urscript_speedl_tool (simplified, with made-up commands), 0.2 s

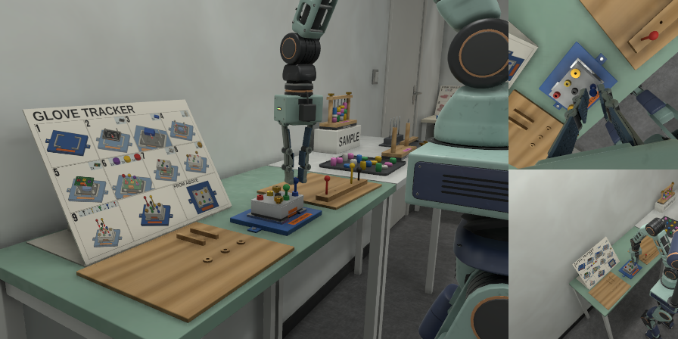R 98 223 964, 0 100 1, 91 0 41, 23. Base. Camera 1147, 0 22 98, 100 -1 0

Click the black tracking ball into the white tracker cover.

speedl(in_tool([0.000, 0.000, -0.030, 0.00, 0.00, 0.00]), a=5)
rq_move(212)
set_base([0.000, 0.000, 0.00])
